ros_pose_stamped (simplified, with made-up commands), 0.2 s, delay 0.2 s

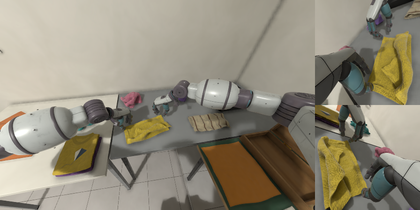R 723 -128 865, 0 0 -100, 54 84 0, 31, tips 22 32 153, 30 83 155, 6 84 154. L 661 113 865, 0 0 -100, -84 54 0, 30, tips 21 -33 153, 30 -83 154, 5 -83 155. Base. Head -10 42. Camera 212 -14 1415, 73 -13 -67, -17 -98 0
right_pose: {position: {x: 0.7233, y: -0.1276, z: 0.8646}, orientation: {x: -0.281, y: -0.960, z: 0.000, w: 0.000}}
right_gripper: {position: 0.0309}
right_thumb: {thumb_x: 0.0215, thumb_y: 0.0321, thumb_z: 0.1528}
right_index: {index_x: 0.0296, index_y: 0.0833, index_z: 0.1545}
right_middle: {middle_x: 0.0057, middle_y: 0.0835, middle_z: 0.1542}
left_pose: {position: {x: 0.6614, y: 0.1126, z: 0.8654}, orientation: {x: -0.478, y: 0.878, z: 0.001, w: 0.002}}
left_gripper: {position: 0.0298}
left_thumb: {thumb_x: 0.0212, thumb_y: -0.0329, thumb_z: 0.1534}
left_index: {index_x: 0.0298, index_y: -0.0830, index_z: 0.1543}
left_middle: {middle_x: 0.0055, middle_y: -0.0833, middle_z: 0.1545}
base: {forward: 0.0000, left: 0.0000, turn_left: 0.000}
head: {pan: -0.175, tilt: 0.734}

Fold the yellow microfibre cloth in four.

right_pose: {position: {x: 0.7266, y: -0.1308, z: 0.8364}, orientation: {x: -0.268, y: -0.963, z: 0.000, w: 0.000}}
right_gripper: {position: 0.0307}
right_thumb: {thumb_x: 0.0211, thumb_y: 0.0314, thumb_z: 0.1532}
right_index: {index_x: 0.0297, index_y: 0.0840, index_z: 0.1543}
right_middle: {middle_x: 0.0057, middle_y: 0.0841, middle_z: 0.1543}
left_pose: {position: {x: 0.6658, y: 0.1165, z: 0.8366}, orientation: {x: -0.489, y: 0.872, z: -0.001, w: 0.003}}
left_gripper: {position: 0.0301}
left_thumb: {thumb_x: 0.0215, thumb_y: -0.0327, thumb_z: 0.1535}
left_index: {index_x: 0.0298, index_y: -0.0829, index_z: 0.1547}
left_middle: {middle_x: 0.0055, middle_y: -0.0835, middle_z: 0.1548}
base: {forward: -0.0001, left: 0.0000, turn_left: 0.000}
head: {pan: -0.176, tilt: 0.735}
